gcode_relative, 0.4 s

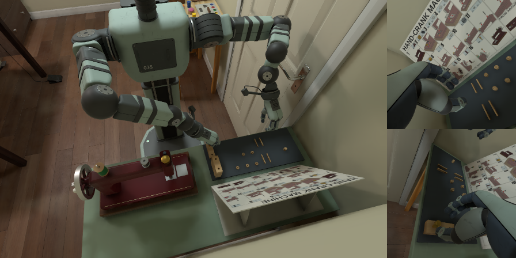R 359 160 83, -16 10 -98, 51 86 0, 27, tips 13 19 104, 20 59 106, 6 59 105, -8 34 55. L 395 377 189, 2 0 -100, -99 -16 -2, 26, tips 13 -20 104, 20 -59 105, 5 -59 105, -8 -34 55. Base. Camera 750 -8 849, -52 13 -85, 24 97 0

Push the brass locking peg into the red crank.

T1 G91 G1 X3.0 Y4.5 Z-4.0 A-0.3 B-0.5 C0.4 S27.3
T2 G91 G1 X-0.1 Y-0.3 Z0.2 A0.0 B0.0 C0.0 S26.1
